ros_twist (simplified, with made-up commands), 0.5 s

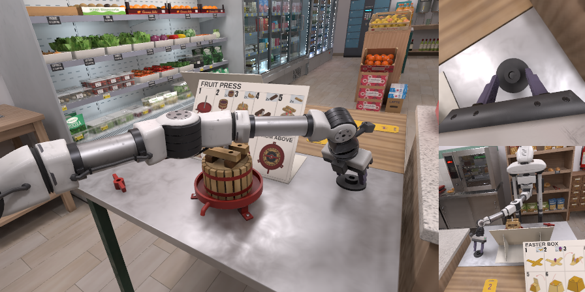R 948 -399 31, 51 -14 -85, -26 -96 0, 56. Camera 241 -484 449, 71 56 -43, 59 -80 -7

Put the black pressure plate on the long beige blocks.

twist: {linear: {x: 0.004, y: -0.002, z: -0.007}, angular: {x: 0.00, y: 0.00, z: 0.00}}
gripper: {position: 0.020}
